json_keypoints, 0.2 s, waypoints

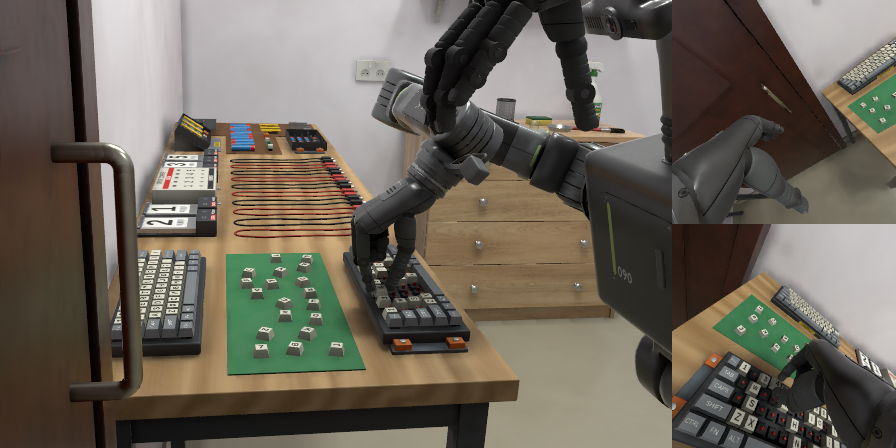R 467 -53 50, 0 0 -100, 100 -4 0, 3, tips 15 33 125, 16 59 127, 6 44 67, -10 41 60, -21 40 55. L 462 300 320, 0 0 -100, -100 0 0, 96, tips 15 12 123, 21 -106 124, 4 -106 125, -13 -107 122, -28 -104 102. Base. Camera 678 793 387, -17 -94 -29, -99 16 4
{"right": {"points": [466.9, -53.1, 169.8, 455.1, -52.3, 49.8, 478.3, -53.3, 49.7], "thumb": [15.2, 33.0, 124.8], "index": [15.7, 58.6, 126.6], "middle": [6.3, 43.9, 67.4], "ring": [-9.9, 41.2, 60.4], "little": [-21.3, 40.0, 54.7]}, "left": {"points": [462.1, 299.7, 439.6, 403.7, 299.5, 319.8, 519.7, 299.6, 319.5], "thumb": [15.1, 12.0, 123.1], "index": [21.1, -105.7, 124.2], "middle": [4.0, -106.2, 125.3], "ring": [-12.5, -106.9, 121.5], "little": [-28.1, -104.4, 102.2]}, "base": [0.0, 0.0, 0.000]}

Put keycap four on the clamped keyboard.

{"right": {"points": [467.0, -53.4, 169.5, 454.1, -52.5, 49.5, 479.6, -53.6, 49.5], "thumb": [15.1, 31.0, 124.8], "index": [15.7, 60.0, 126.6], "middle": [6.3, 43.9, 67.2], "ring": [-10.0, 41.4, 60.3], "little": [-20.9, 40.0, 54.5]}, "left": {"points": [462.1, 299.3, 439.7, 403.8, 299.3, 319.8, 519.8, 299.3, 319.6]}, "base": [-0.1, 0.1, 0.000]}
